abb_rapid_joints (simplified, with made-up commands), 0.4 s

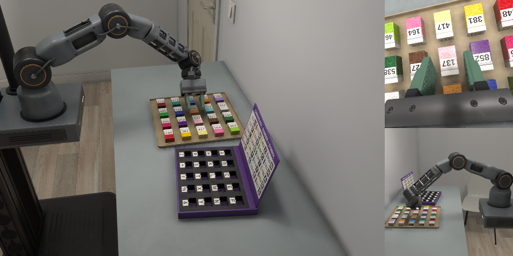R joints -13 61 71 -49 71 -51, 613 -10 70, 0 -73 -68, -100 -1 1, 44. Torso joints 525. Base. Camera 383 -1138 804, 15 79 -59, 98 -18 2
MoveAbsJ [-13.0,60.5,70.7,-49.2,71.0,-51.4], v10, fine, tool0;
g_MoveTo 43.6;
Set_torso [525.5];
Set_base [0.0,0.0,0.0];

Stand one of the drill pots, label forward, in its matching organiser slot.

MoveAbsJ [-12.9,66.1,67.6,-50.3,68.9,-50.1], v150, fine, tool0;
g_MoveTo 29.6;
